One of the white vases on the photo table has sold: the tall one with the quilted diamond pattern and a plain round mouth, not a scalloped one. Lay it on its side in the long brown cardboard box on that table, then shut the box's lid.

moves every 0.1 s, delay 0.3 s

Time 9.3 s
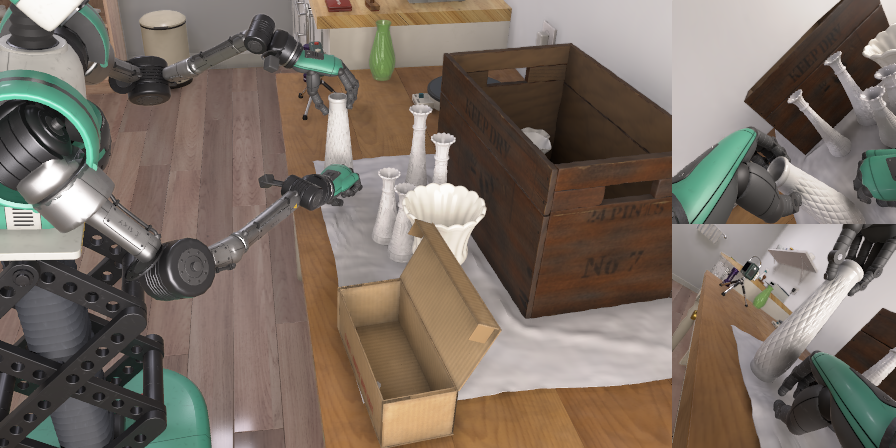C534 R503710592527587541539452578000t515539622i515561626m506544574r490540566l479539560e435676483 L502663609529595506404529500037t515482624i521431626m504430626r488432622l473426609e395660639

Rt501482503 L501483503i499528490m501517495r500503500l500503500
Rt501482503 L501474503
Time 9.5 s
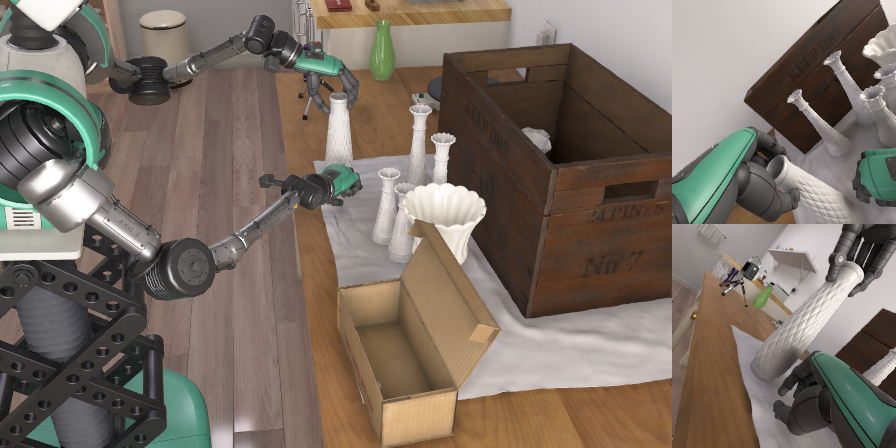C534 R503710592527587541539451578000t515538623i515561626m506544574r490540566l479539560e435676483 L502663608529596506404529500033t515478624i521430625m504429625r488434622l472431609e395660639

R499509499t501481503 L500466504t505456480
Rt500480504 L500462504
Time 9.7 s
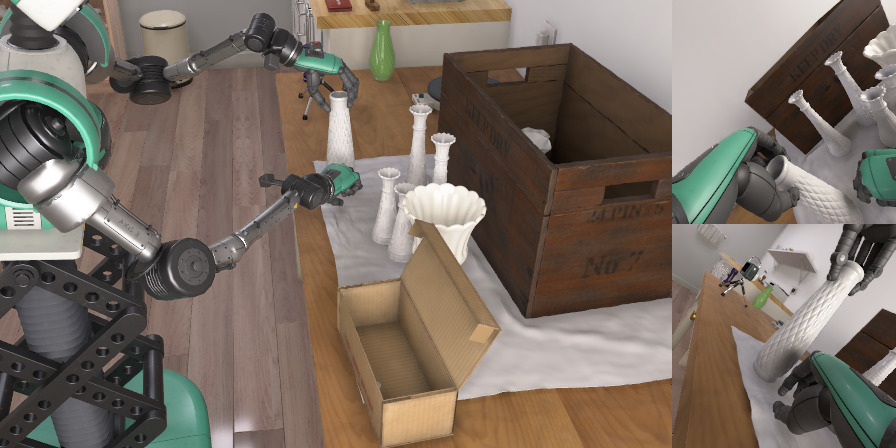C534 R503710592527587541539451578000t515537623i515561626m506544574r490540566l479539560e435676483 L502662609529596506404529500032t515477624i521430625m503429625r488435622l472433609e395660639

L500462504
Rt501479503 L500465504
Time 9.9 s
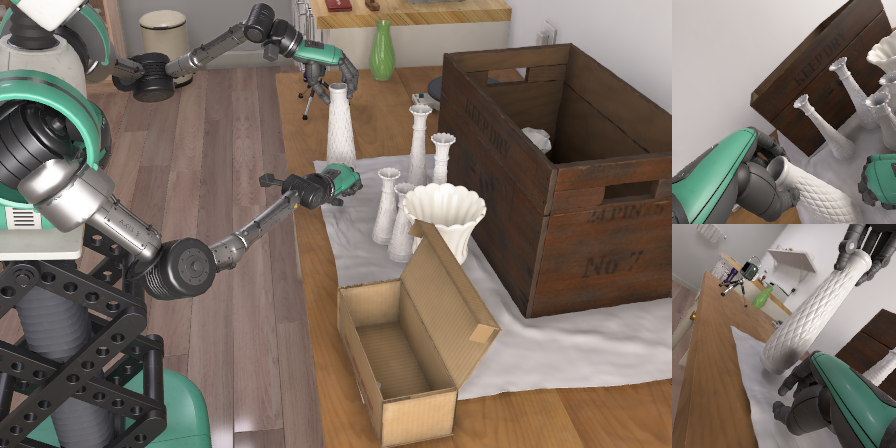C534 R503710592527587541539451578001t515537623i515561626m506544574r490540566l479539560e435676483 L502656609529596506404529500032t515477624i520431625m504430626r488437622l472435609e397658639

Rt501479503 L500471504
Rt501478503 L501479503
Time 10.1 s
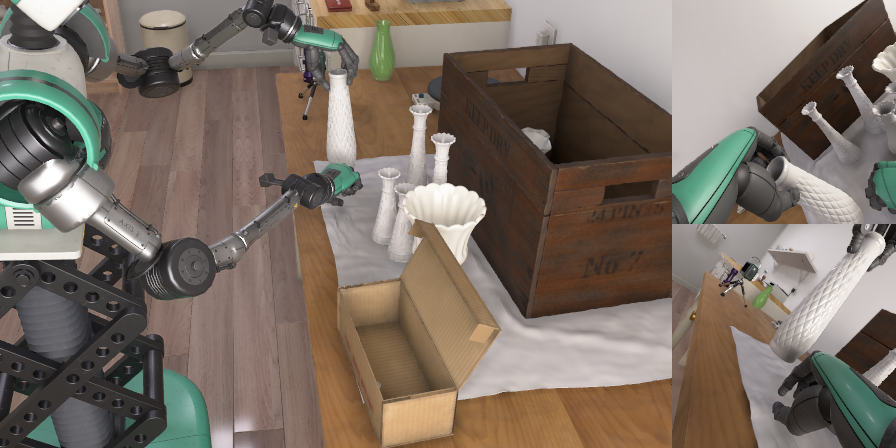C534 R503710592527587541539451578001t515536624i515561626m506544574r490540566l479539560e435676483 L502648610529595505404529500032t515477624i520430625m504430626r488437622l472435609e399656640

Rt501477503 L501487502
hold
